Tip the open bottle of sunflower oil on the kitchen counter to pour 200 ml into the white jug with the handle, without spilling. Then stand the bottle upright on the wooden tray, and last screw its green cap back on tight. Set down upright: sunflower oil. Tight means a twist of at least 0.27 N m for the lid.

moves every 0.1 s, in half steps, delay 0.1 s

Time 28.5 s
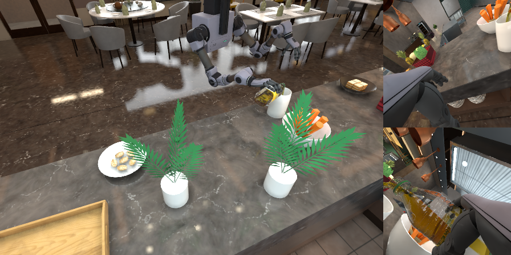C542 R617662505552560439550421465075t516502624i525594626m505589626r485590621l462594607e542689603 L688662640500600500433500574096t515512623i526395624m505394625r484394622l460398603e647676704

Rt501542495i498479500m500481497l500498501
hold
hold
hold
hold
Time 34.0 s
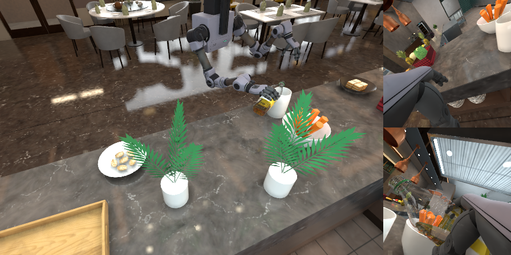C542 R617670505567558454531422446073t516502624i525592625m505588626r485589621l462594607e537691603 L688662640500600500433500574096t515512623i526395624m505394625r489454595l471449599e647676704

hold
Lr500500495l500500494
R502500500502500498500 Lr500500496l500500498
R504504501507500493500
R506508501514500486500
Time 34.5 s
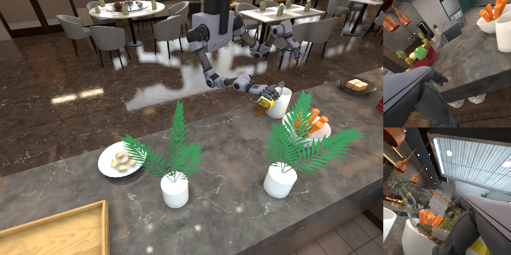C542 R617670505567558454530422445073t516502624i525592625m505588626r485589621l462594607e537691603 L688662640500600500433500574096t515512623i526395624m505394625r489460567l473462560e647676704

R508512501521500481500
R508514503524500477500
R506514503526502475500
R504512503526502475500
R504510501524500477500
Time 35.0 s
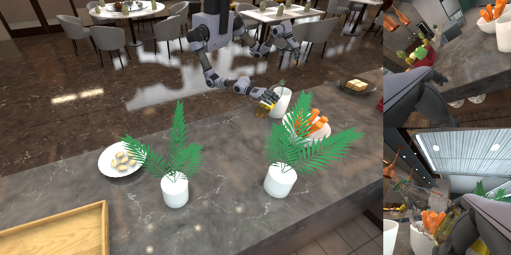C542 R619674506578552465516430430073t516502624i525592625m505588626r485589621l462593607e537692604 L688662640500600500433500574096t515512623i526395624m505394625r489460566l473462560e647676704

R504512501524500477500
R502510502526500475500
R501508504526500475500
R502508502524500475500
R495504505524498477500
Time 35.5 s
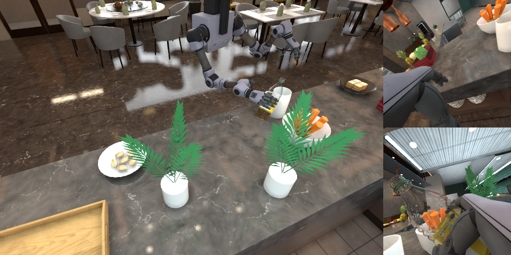C542 R620676507589539476500448415073t516502624i525592625m505588626r485589621l462594607e536692605 L688662640500600500433500574096t515512623i526395624m505394625r489460566l473462560e647676704

R484498512525496477500
R471488520525496477500
R462482525525494477500
R455476530525492479500
R449470533525490479500
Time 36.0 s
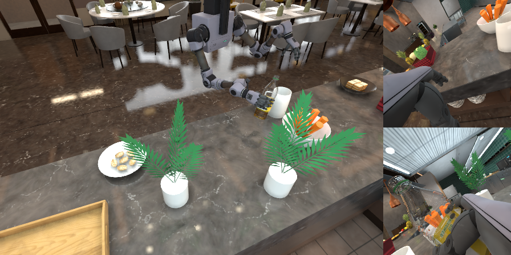C542 R615675512597522487494471405073t516502624i525592625m505588626r485589622l462594607e530695608 L688662640500600500433500574096t515512623i526395624m505394625r489460566l473462560e647676704

R446468535525488479500
R445468534525488479500
R451472529523492481500t503543494m500479496
R467480521516494486500
R484488512507496493500
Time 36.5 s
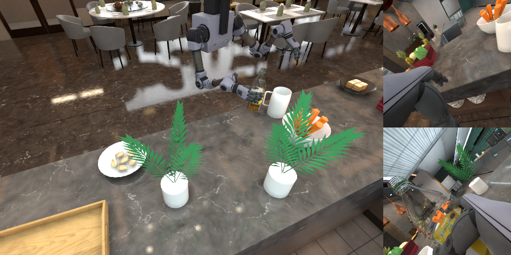C542 R602667521600506499499494400073t515502624i525592625m505588626r485589621l462594607e515699612 L688662640500600500433500574096t515512623i526395624m505394625r489460566l473462560e647676704

hold
R498498500500498500500
hold
R500498500500500500500
B500499499
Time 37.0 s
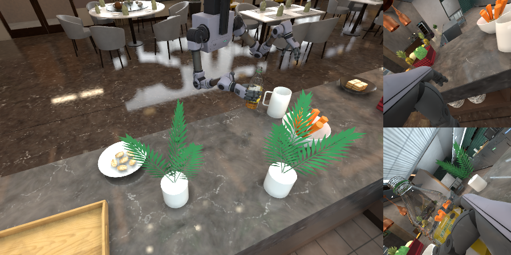C542 R599665524600501501501499400073t516502624i525592625m505588626r485589621l462594607e512700611 L688662640500600500433500574096t515512623i526395624m505394625r489460566l473462560e647676704

B501495496
B503488491
R497498495500500500500 B505481486
B507476482
B508470477
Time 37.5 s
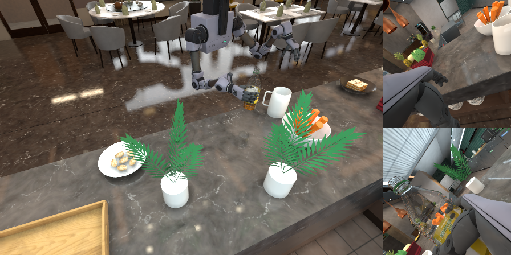C542 R594665520600500499499500400073t516502624i525592625m505588626r485589621l462594607e508700608 L686662635500600500434500576096t515512623i526395624m505394625r489460566l473462560e645676697

Rt504543494 B509464473
B510459469
B511454465
B512449461
B512445458
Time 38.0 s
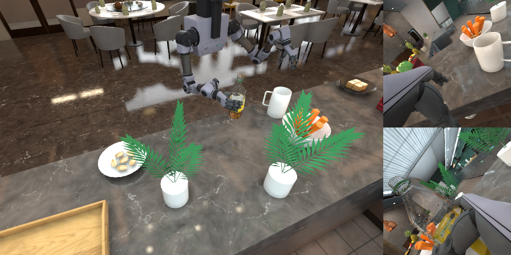C542 R563665496599500488488500401073t517502624i525592625m505588626r485589622l462594607e489700594 L668662599500600500444500583096t515512623i526395624m505394625r489460566l473462560e635676668

B513440454
B514437452
B515435450
B515434450
B516432448
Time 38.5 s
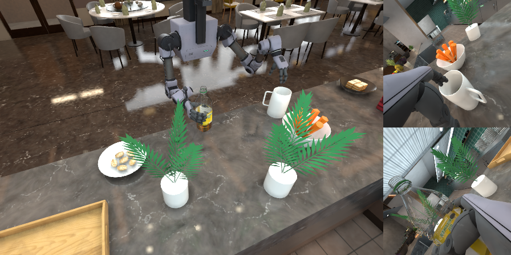C542 R511664467596500470470499404073t517503624i525592625m505588626r485589621l462594607e455700577 L632662550500600500459500591096t515512623i526395624m505394625r489460566l473462560e612676624

B516430447
R498498498 B515430447
B515431448
B515431447
B515432448
